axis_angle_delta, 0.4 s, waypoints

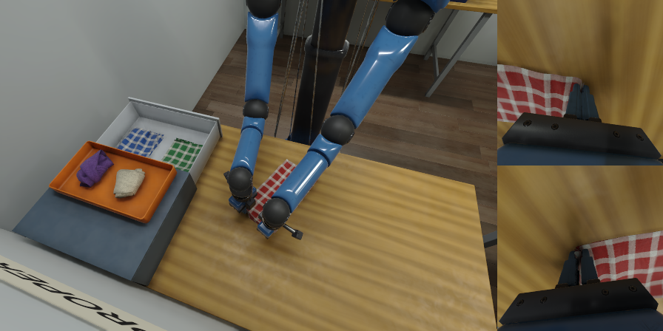R 586 -113 14, 0 2 -100, -93 37 1, 11. L 632 -2 14, -8 -9 -99, 93 -37 -4, 4. Base. Camera 909 60 885, -49 -22 -84, -35 94 -4

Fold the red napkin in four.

right position: -0.3 0.2 -0.4; rotation: 0.12 0.99 0.04 0.3; gripper: 0.6
left position: 0.0 0.1 -0.5; rotation: -0.29 0.96 -0.06 0.2; gripper: 0.4
